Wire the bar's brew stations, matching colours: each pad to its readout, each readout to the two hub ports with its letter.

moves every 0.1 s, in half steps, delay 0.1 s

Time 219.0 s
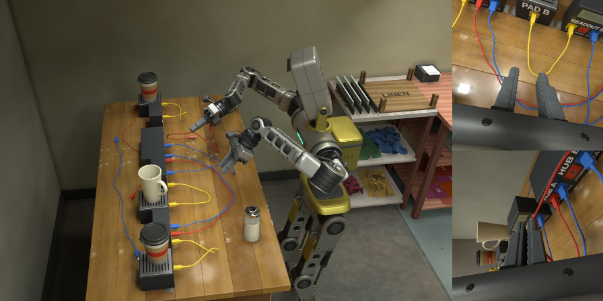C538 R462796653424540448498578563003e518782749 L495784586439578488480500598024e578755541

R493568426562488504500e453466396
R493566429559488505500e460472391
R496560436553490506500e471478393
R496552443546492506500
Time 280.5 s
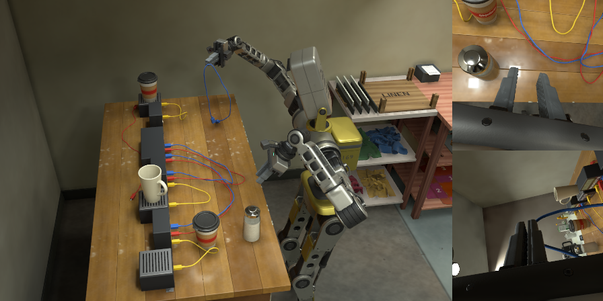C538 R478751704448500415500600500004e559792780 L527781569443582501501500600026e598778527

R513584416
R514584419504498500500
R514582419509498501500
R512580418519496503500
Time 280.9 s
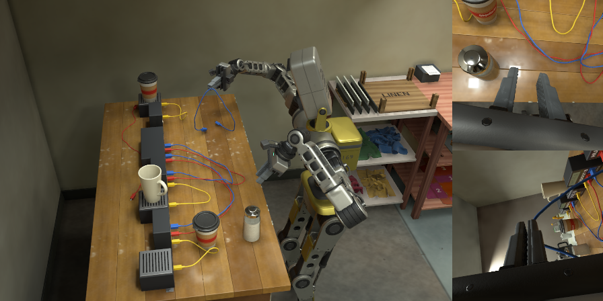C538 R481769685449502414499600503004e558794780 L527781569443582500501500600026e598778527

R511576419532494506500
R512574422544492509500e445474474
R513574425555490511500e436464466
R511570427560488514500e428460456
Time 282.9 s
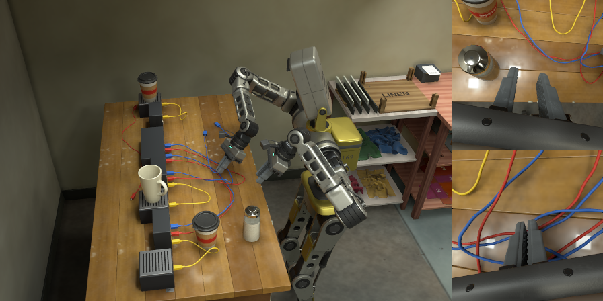C538 R490824628444577468456505590004e514765715 L527781569443582500501500600026e598778527

R500500500500500500523
hold
hold
hold
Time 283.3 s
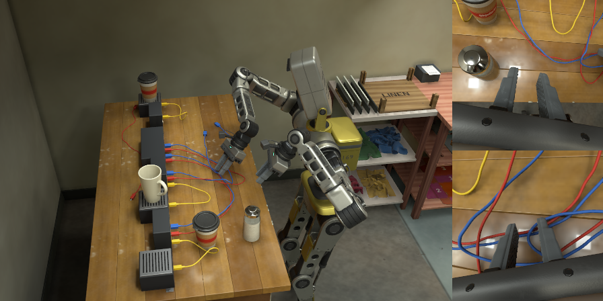C538 R490824628444577468456505590027e514765715 L527781569443582501501500600026e598778527

R500494500 L490498501
R502484501 L476494501501500503500
R504466505500506500500 L446490503500500504512
R512448510500514500500 L413484506500500507500
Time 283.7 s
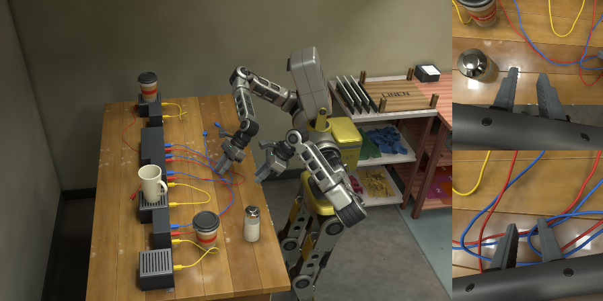C538 R491821628444577468456505590027e515763716 L523780569442581501501500600027e596775527

R522436526501526498500 L387482506500498512517
R533432545503542495500 L373482506500498514500e439456525
R536434563503556495500 L367484507500500514515e435456532
R531442582502562494500e540448509 L365484506500500514500
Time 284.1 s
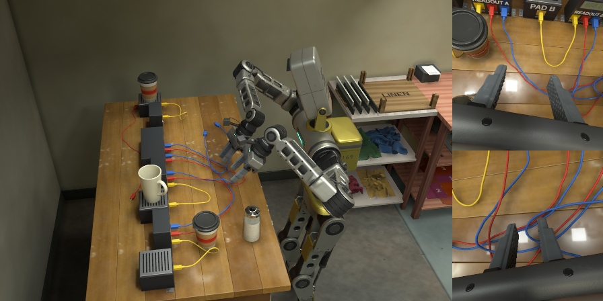C538 R496807636440578484480505598027e521753715 L497776570436577500500500600068e582766533

R521456594502562494504 L364486508500498514515
R506468601502562494500 L364488508500498514500
R492484604501564491500 L364490508499500513512
R478498605500564493500 L363490507500500514500
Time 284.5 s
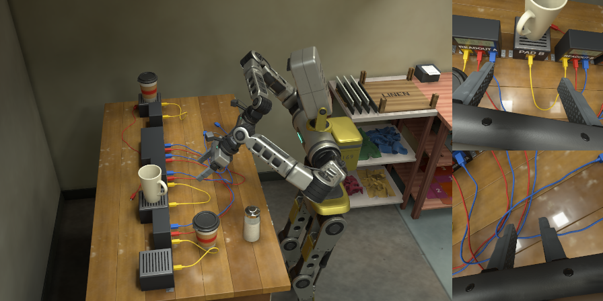C538 R500798656442581512527504596031e527747722 L468774572429571500500500600096e564761543

R466512602500564493503e508504536 L367492507500498514500
R458524594500566493500e512498526 L377496507499498513500
R452534583499564494500e500506514 L401498506500500512500
R444544569496564495500e482522505 L434500503501500510500
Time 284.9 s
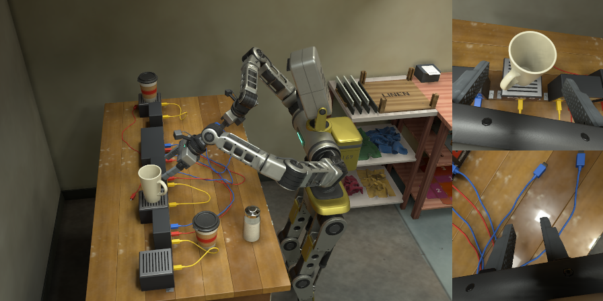C538 R492801678460584536569502572034e528748728 L440773573423564499499500600097e546763557

R444552554496560495500e471532493 L464500501501498506503
R445554541498556496500e468534484
R453548525498544496500 L497498501499500502500
R469534511498530499500
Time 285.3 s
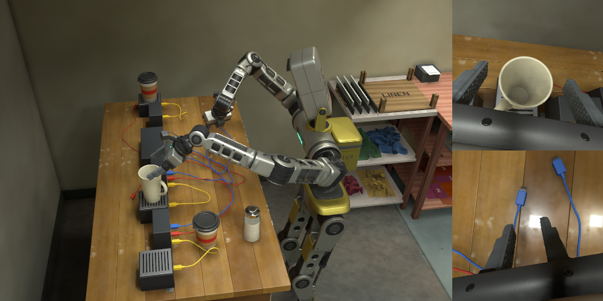C538 R480813689482586547594500535034e521755726 L433773574421562499499500600100e543764561

R483518504499516502500
R494506501499506502500
hold
hold
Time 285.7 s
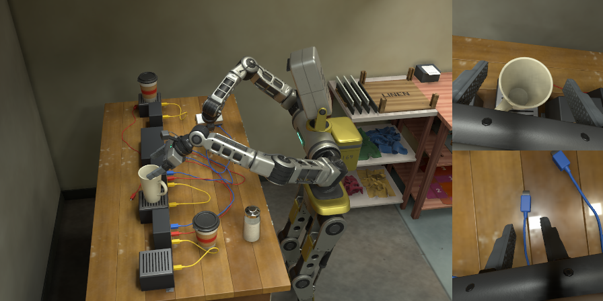C538 R476816690487587548597501524034e520757724 L433773574421561499499500600100e543764561

hold
hold
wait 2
R497508508 L493508500
R494518520501500498500 L486520500
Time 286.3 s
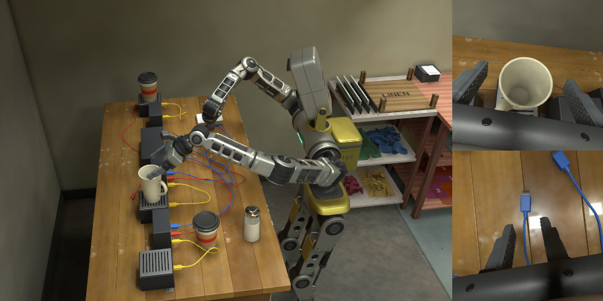C538 R476817690487587548597501524034e520757725 L433773573421561499499500600100e543764561

R491532532501498498500 L475536503
R489540540 L469548504
R489540536 L476550504500502500500
R494532525 L486546500
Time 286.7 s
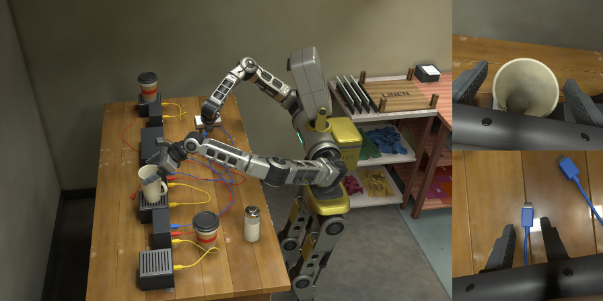C538 R474824698487587548597500525034e519761730 L427783574421562499499500600100e539769563

R497520512 L494532498
R500510504 L500520500
hold
R500502500 L500502500
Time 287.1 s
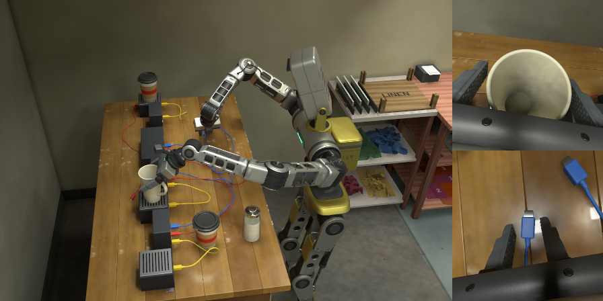C538 R474827700487587548597500525034e519762732 L427788574421561500499500600100e539771562

hold
R500500500501500498467 L499500502500500500497
hold
L500500500500500500497
hold
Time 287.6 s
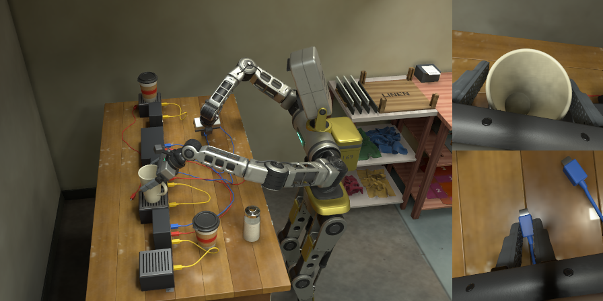C538 R474827700488586549597499525015e519762731 L426788574421561500499500600094e539771562

L500500500500500500497
hold
L500500500500500500497
hold
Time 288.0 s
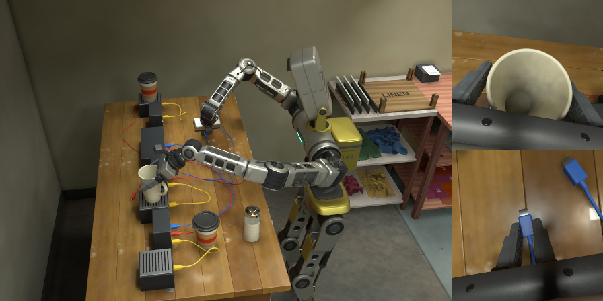C538 R474827700488586549597499525015e519762731 L426788574421561500499500600088e539771562

L500500500500500500497
hold
L500500500500500500497
hold
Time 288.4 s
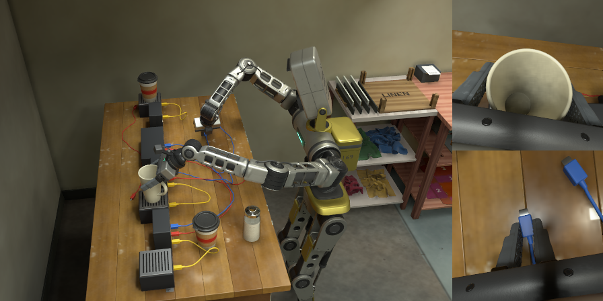C538 R474827700488586549597499525015e519762731 L426788574421561500499500600082e539771562

L500500500500500500497
hold
L500500500500500500497
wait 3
R498492499 L500494500
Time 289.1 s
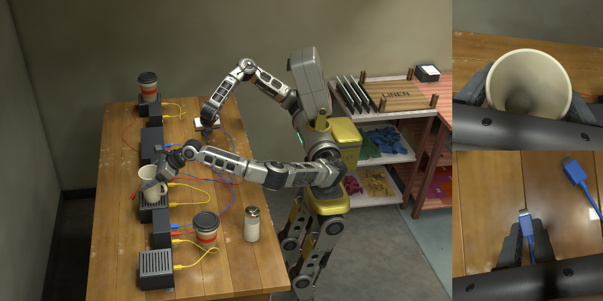C538 R474827700488586549597499525015e519762731 L426788574421561500499500600079e539771562

R497482498500496500500 L500488500
R492472495500488500500 L504472500
R485466493499480502500 L510460499
R475470491501466503500 L523450501
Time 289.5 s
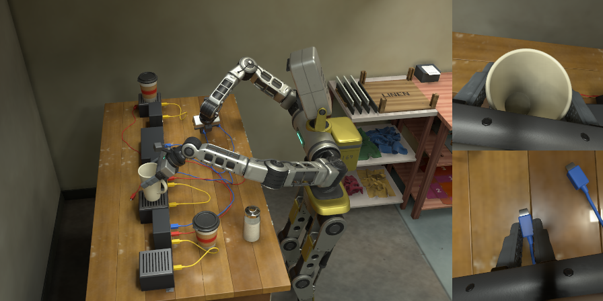C538 R471821698482586547593500536015e520761732 L428782574421562500499500600079e539769563

R466476490503452502500 L538448500
R461482487503444502500 L557454501500498500500e543466466
R458486485502440504500 L573468501e557468451
R457490482502440504500 L585488500
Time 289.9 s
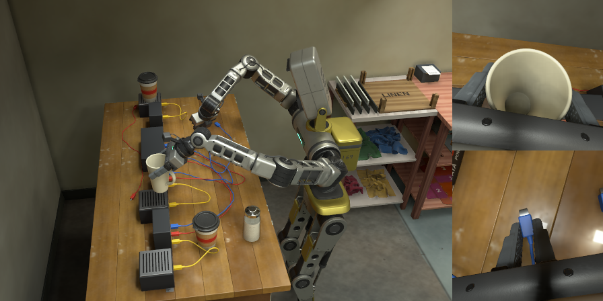C538 R462817695462585537569500572015e521760735 L441773574421561499499500600079e548762556

R455490481502438504500e508502522 L591506499500498500500
R456492479502438504500 L590524501
R458492480501440506500 L589536502
R460496481501440506500 L582550502
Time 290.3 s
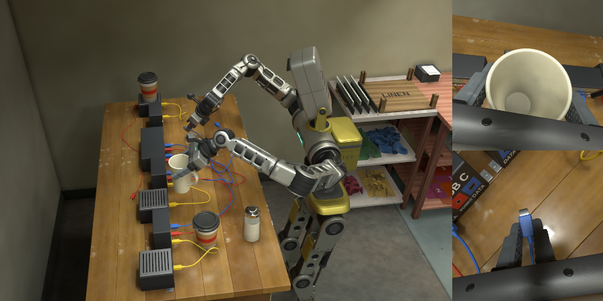C538 R453816691448583519535500594015e523762740 L459778574421561498497500600079e563763542

R458498480501440506500 L571558500501498498500
R460502481500446504500 L557564501
R461510482500454504500 L542566501
R465520487501468503500 L528564501e521522482
